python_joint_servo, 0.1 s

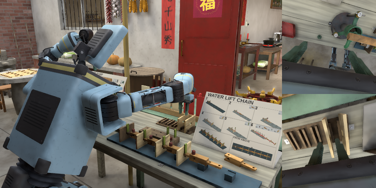R joints 127 27 -99 54 97 -87 27, 675 -269 97, 0 0 -100, -1 -100 0, 32. L joints 160 54 -84 109 -55 115 -116, 389 270 368, 0 0 -100, 0 -100 0, 110. Torso joints 327. Base. Camera -585 -997 648, 73 62 -29, 64 -76 -2
right.servo_j([2.222, 0.479, -1.725, 0.948, 1.699, -1.517, 0.466])
right.gripper.move(0.032)
left.servo_j([2.790, 0.945, -1.468, 1.908, -0.954, 2.006, -2.017])
left.gripper.move(0.110)
torso.move(0.327)
base.move(0.000, 0.000, 0.000)

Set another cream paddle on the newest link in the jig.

right.servo_j([2.183, 0.482, -1.723, 0.951, 1.681, -1.483, 0.468])
